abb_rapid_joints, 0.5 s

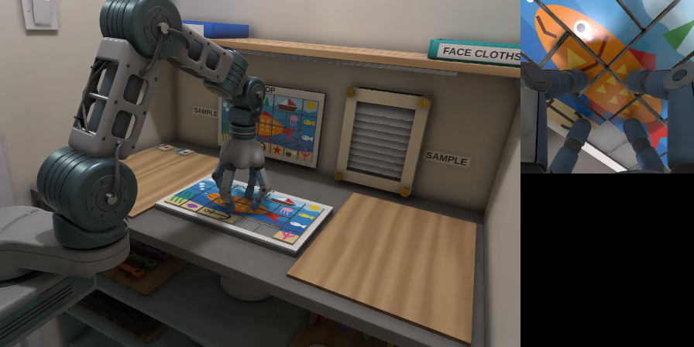R joints 73 -61 18 105 0 57 80, 476 -232 48, 0 0 -100, -3 -100 0, 60, tips 0 -40 158, 39 0 157, 0 39 158, -40 0 157. Torso joints 536. Base. Camera -266 -631 455, 84 40 -37, 45 -89 6
MoveAbsJ [72.5,-61.3,18.0,105.3,0.4,56.9,80.4], vmax, fine, tool0;
g_MoveTo 60.2;
Set_thumb [0.0,-39.9,157.8];
Set_index [39.4,0.0,157.5];
Set_middle [0.0,39.3,157.8];
Set_ring [-39.7,0.0,157.3];
Set_torso [536.4];
Set_base [0.0,0.0,0.0];

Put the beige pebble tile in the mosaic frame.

MoveAbsJ [64.7,-61.2,17.9,101.4,0.4,60.9,87.6], vmax, fine, tool0;
g_MoveTo 158.4;
Set_thumb [0.0,-89.1,158.2];
Set_index [89.2,0.0,158.0];
Set_middle [0.0,88.9,158.3];
Set_ring [-89.4,0.0,157.8];
